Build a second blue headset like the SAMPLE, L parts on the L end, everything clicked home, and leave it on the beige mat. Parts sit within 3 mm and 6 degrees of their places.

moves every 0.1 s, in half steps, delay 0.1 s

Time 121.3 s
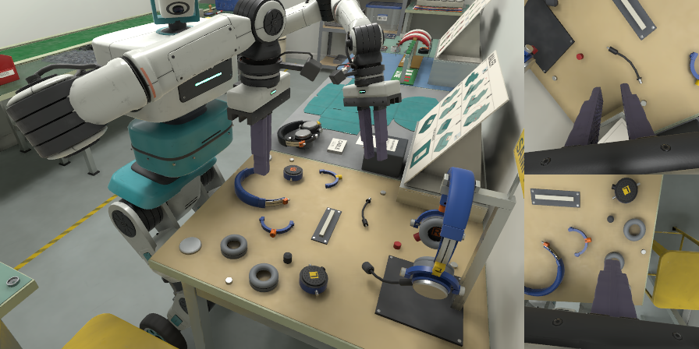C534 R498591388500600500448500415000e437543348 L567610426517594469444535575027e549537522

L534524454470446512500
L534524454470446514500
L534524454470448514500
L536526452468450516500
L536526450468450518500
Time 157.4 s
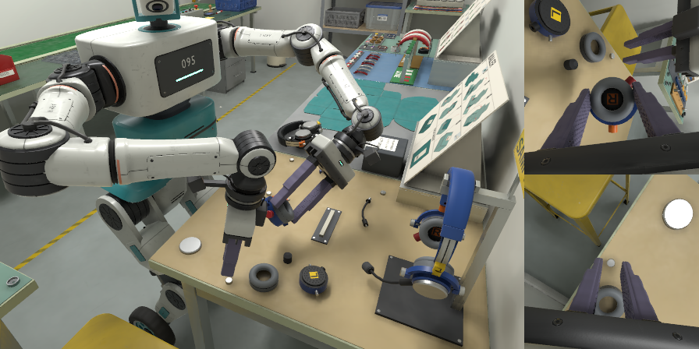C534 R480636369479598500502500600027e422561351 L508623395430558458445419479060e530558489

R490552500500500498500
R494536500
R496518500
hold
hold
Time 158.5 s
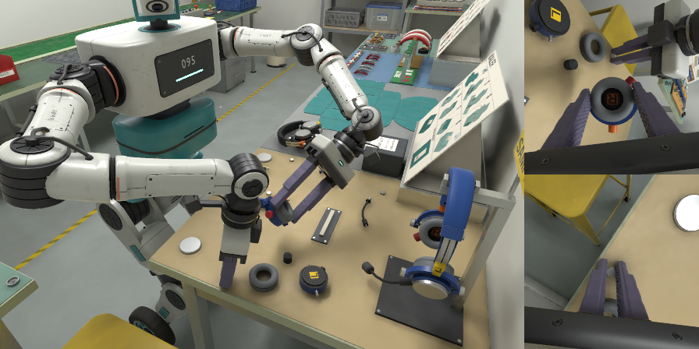C534 R478647370480598500502500600013e420565351 L508623395430558458445419479060e530558489

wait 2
R504466508500504494500e492480498 Le500500502
R510430520502510486500e478464496
R518412540508522472500e448472490
R526410558514532458500e430482491
R531414564518538450500e416486493
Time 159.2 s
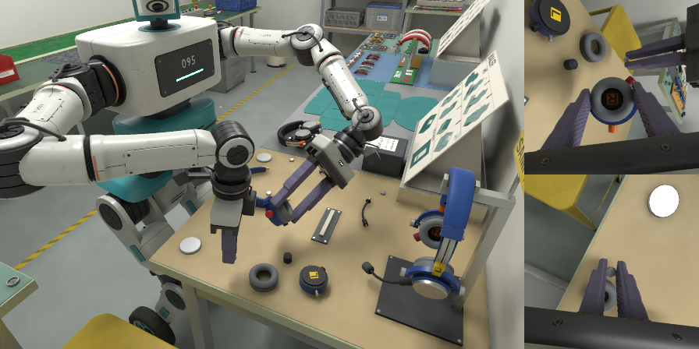C534 R481631376497600505513495599013e414560350 L508623395430558458445419479060e530558489

R535420568520538450500
R543424572522534456500
R549434574522526466500
R546474554514514480500
R538512528
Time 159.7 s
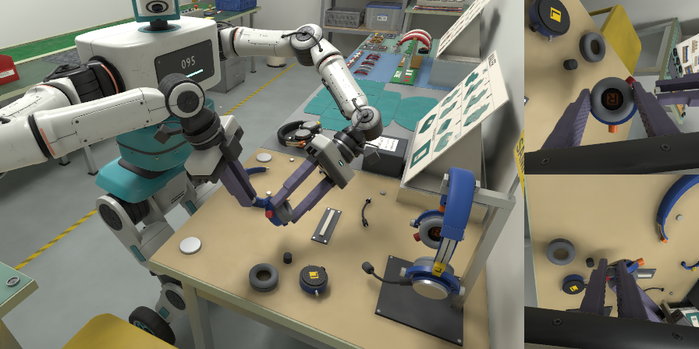C534 R492611395539591516536469588013e399557349 L508623395430558458445419479060e530558489

R522520510
hold
hold
hold
hold
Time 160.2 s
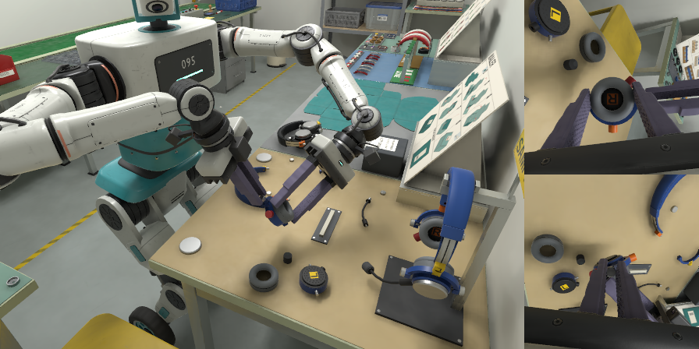C534 R496614397540590517536468588013e404558349 L508623395430558458445419479060e530558489

R502502498500502500500
R504502498
R504504500
R502504500
R502504500
R504506500
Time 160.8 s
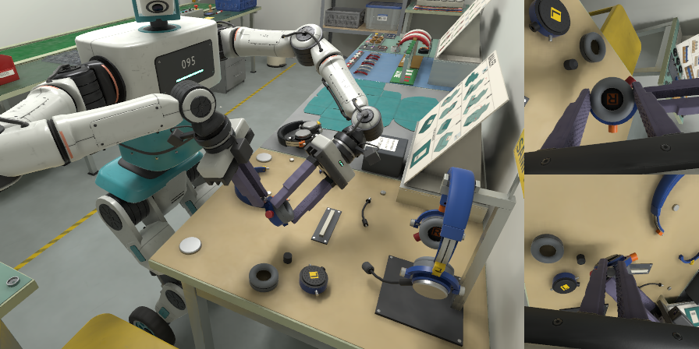C534 R497615397540590517536468587013e404558349 L508623395430558458445419479060e530558489

R506510502 L494492498500500502500
R506512502 L488484496498502506500
R506516502 L478472494496504510500
R506522502 L472466494494504514500
L472464492
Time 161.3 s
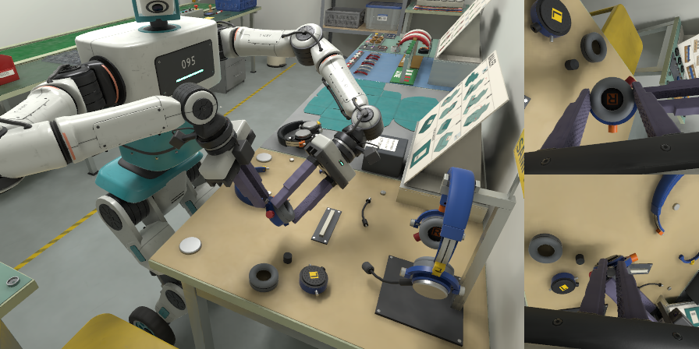C534 R498616397541590517536467587013e405559349 L509623395431559459444420479060e530558489

R506524500
L470466492
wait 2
R506518500 L478478496498502512500
R504514500 L486488496498502510500
R504508500498500502500 L492494498500500506500
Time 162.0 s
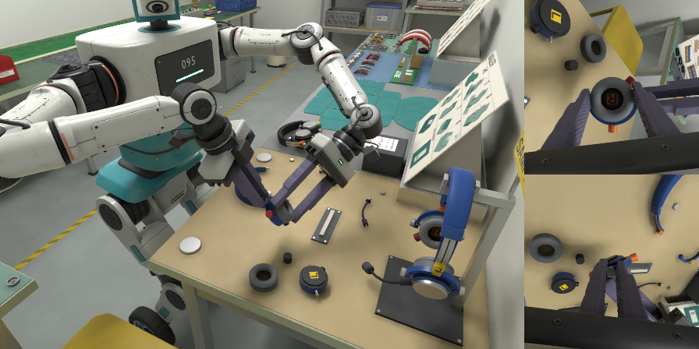C534 R498616397541590517536467587013e405559349 L509622395431559458444420479060e530557489

R502504500498500502510 L498500500
L498500502500500502500
R500502500 L498500500
hold
L498498500
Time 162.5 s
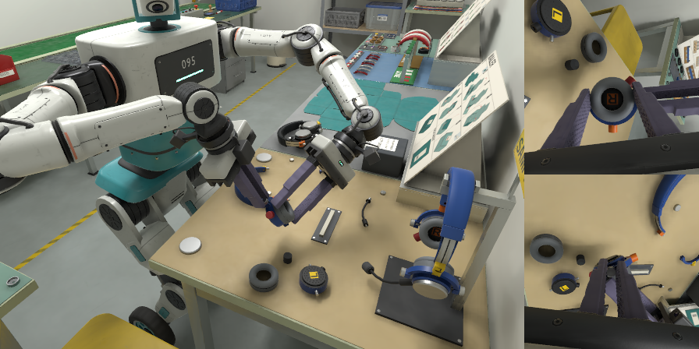C534 R498616397540590516536468588013e406559349 L509623395431559458445419479060e530558489

hold
R498496502 L502500506498502500500
R490482512498496500500 L512496526486508492500
R484470530496490500503 L522492550472514482500
R493490564488472502500e546476508 L527488566460522474500e535472588
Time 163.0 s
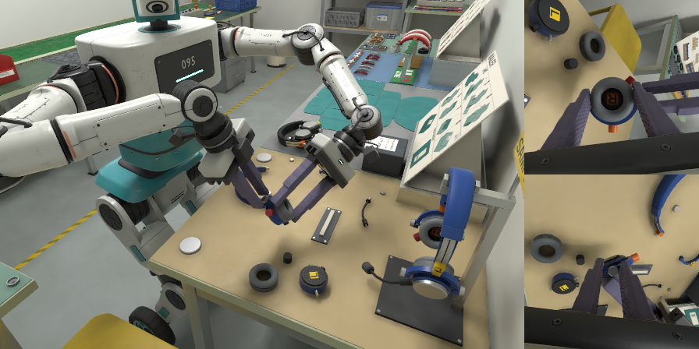C534 R496614399540590516534469589026e406557349 L510622399431558457441421488060e534556497

R505520590478454504500 L525488568452526470500
R511536594474446506500 L523492564452528468500
R511540588476444508500 L520492560452528466500
R511540584478442506500 L518492556452528462500
R511542584480440506500 L516494554454528462500
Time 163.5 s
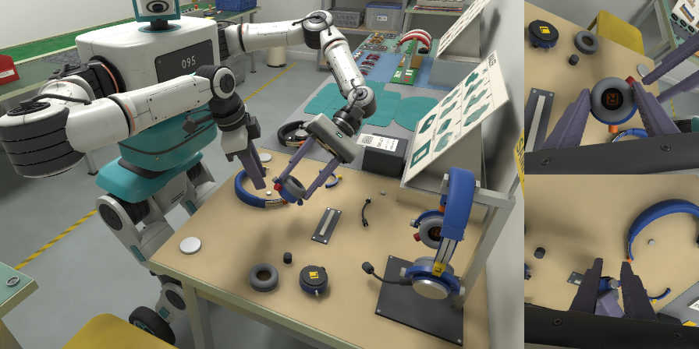C534 R498619420529595513497487599026e428554354 L516620415437557448424444531060e540554518

R513548586484444506500e598504557 L514494552454528462500e503512574
R515554584486452506500 L514496552456528460500
R515552564492470504500 L512496552456526458500
R512544540498488502500 L510496554458526456500
R504526518 L508496554458526456500
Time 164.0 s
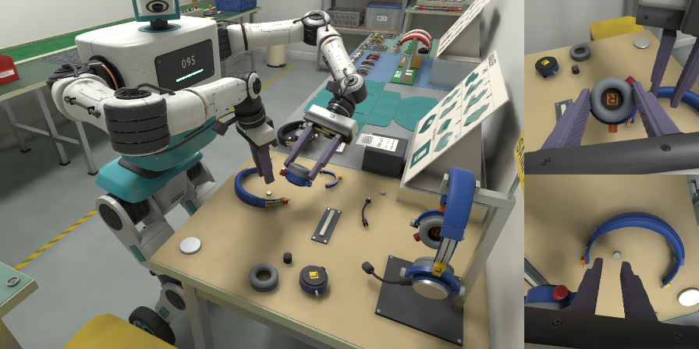C534 R501634443518598510452500588026e455558371 L520618431445555437426502567060e540559545

R502506506 L508498554460526456500
L508500558460526454500
L505500562462526452500e469516576
L501502568464524452500e463512578
L501502570466524454500
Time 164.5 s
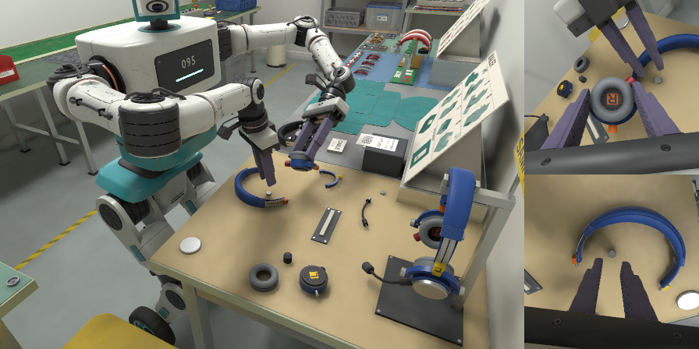C534 R502636444518598510452500588026e456558371 L522618447453552429457557570060e531565568

L497504564472520462500
L494506552480514472500
L496504530490508484500
hold
hold
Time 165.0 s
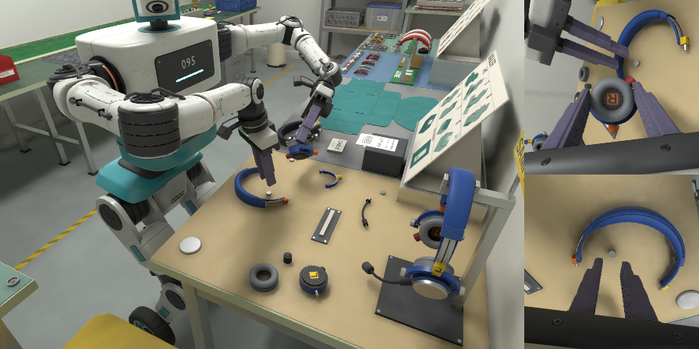C534 R502636444518598510452500588026e456558371 L521619461457550424484578560060e523567579

hold
L500500500
R502516500500498500500
R506542502
R508552504
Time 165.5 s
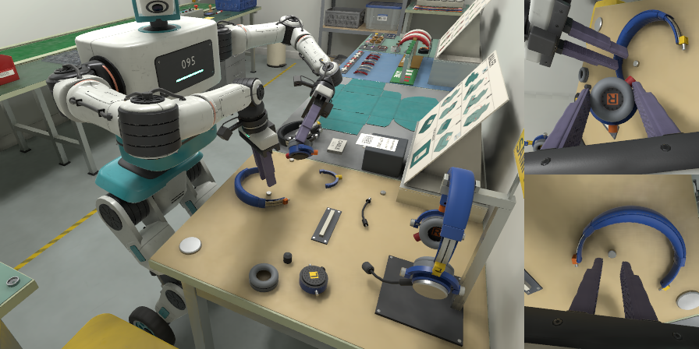C534 R502637444518598510451500587026e456559371 L521619461457550425484578561060e523567579

R508542504500500498500
R506528502
hold
hold
hold
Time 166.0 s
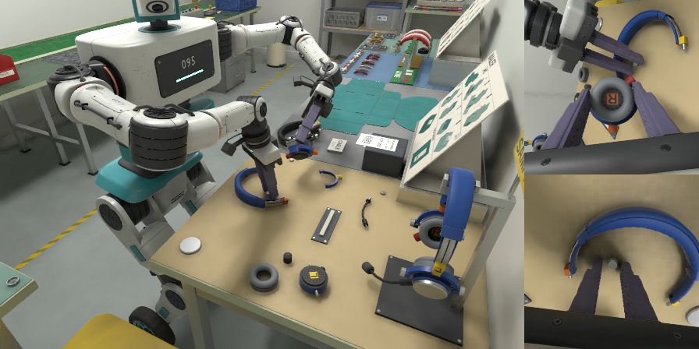C534 R504647445518598510451500587026e457565373 L521619461457550425484578561060e523567579

R500500500500500500473
hold
hold
hold
hold
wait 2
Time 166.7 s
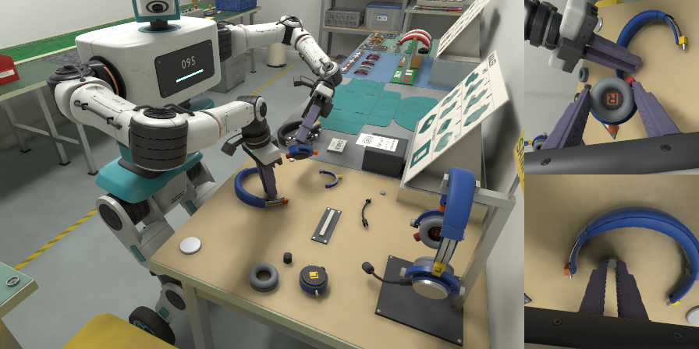C534 R504647445518598510451500587013e457565373 L521619461457550425484578561060e523567579

hold
R506466500506498500500 L496504496
R514434500514496500500 L494508494
R526416500532488500500 L494506496
R540410500548482498500 L498502498
R550408500558480496500
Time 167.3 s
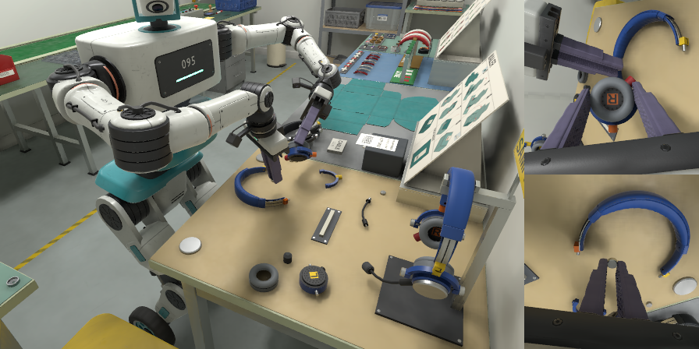C534 R508632445517594528446486583013e452562368 L520620460457550425484578561060e524567579

R554412502560480496500
R558412504554482494500
R558422510542486494500
R542464524522492498500
R520508532508498500500
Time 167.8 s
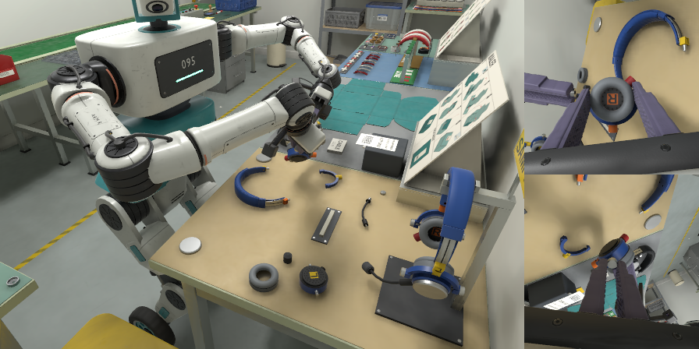C534 R523609446513570570433454558013e447572364 L520620460457550425484578561060e524567578

R506516522
hold
hold
hold
R500504500
R500506500500500498500
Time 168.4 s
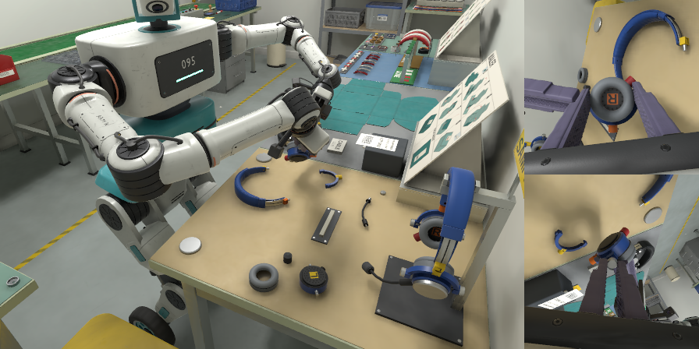C534 R524611450513569571433453557013e450574367 L520620460457550425484578561060e524567578

R500506502
R500504502
R498506504
R498506506
R498510508500500502500 L502492494496500500500
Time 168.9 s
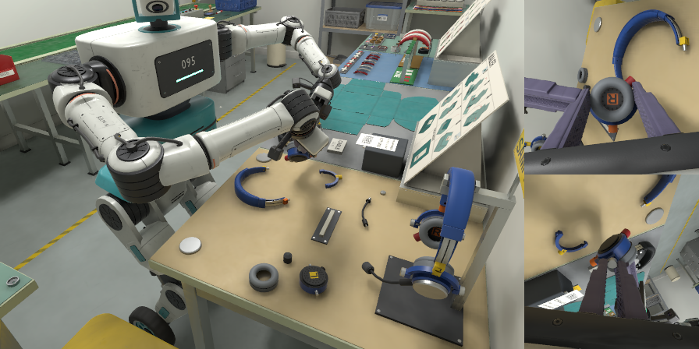C534 R524613451513569571432454557013e450575367 L521620460457550425484578561060e524567578

R496514510 L502484490492500500500
R492522516498498502500 L504474484490498500500
R488528520498496504500 L504466478486498500500
R488528520 L504464478
hold
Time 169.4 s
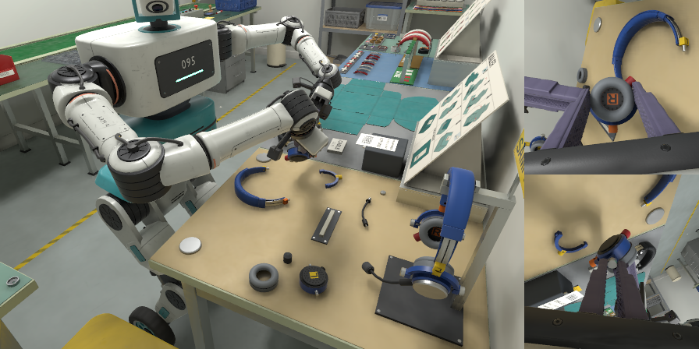C534 R524613451513569571433454558013e450575367 L521620460456550425484577561060e524567578

hold
R488532520
R490530520 L504470480
R492524514 L502478484488498500500
R494516510498498502500e502498502 L502486490492500500500
R496510506500500500500e498496498 L500494496494500500500
